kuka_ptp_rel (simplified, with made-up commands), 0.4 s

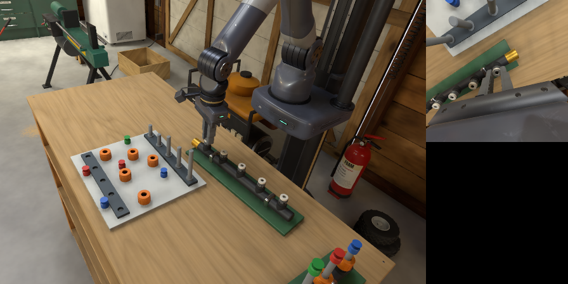R joints -8 40 94 0 47 -162, 487 61 75, -1 0 -100, -18 -98 0, 18. Torso joints 521. Base. Camera 928 588 577, -53 -60 -60, -79 60 10

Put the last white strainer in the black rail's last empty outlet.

PTP_REL {A1 -0.03, A2 -0.04, A3 0.12, A4 -0.01, A5 -0.08, A6 0.03}
GRIP(29.8)
